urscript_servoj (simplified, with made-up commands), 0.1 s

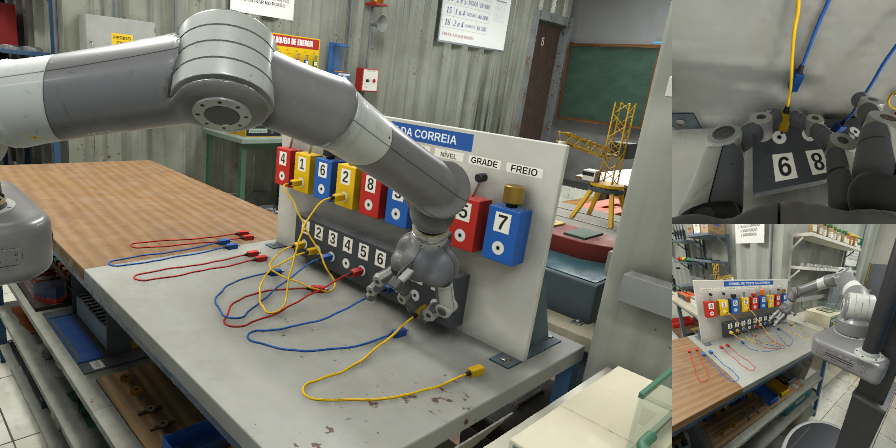R joints 59 73 57 75 -58 53 -117, 739 -248 59, 33 25 -91, -15 97 20, 7, tips 0 -14 175, 30 94 177, 0 16 176, -30 95 176. Torso joints 838. Base. Camera -18 -828 467, 65 71 -27, 75 -65 9
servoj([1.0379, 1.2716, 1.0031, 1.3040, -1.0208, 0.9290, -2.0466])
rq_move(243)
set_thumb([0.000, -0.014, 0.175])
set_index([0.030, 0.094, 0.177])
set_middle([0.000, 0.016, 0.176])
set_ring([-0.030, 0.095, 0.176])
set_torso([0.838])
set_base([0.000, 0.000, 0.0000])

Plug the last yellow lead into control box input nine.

servoj([1.0217, 1.2812, 1.0020, 1.2715, -1.0186, 0.9441, -2.0613])
rq_move(255)
set_thumb([0.000, 0.015, 0.158])
set_middle([0.000, -0.028, 0.150])
set_base([0.000, 0.000, 0.0003])
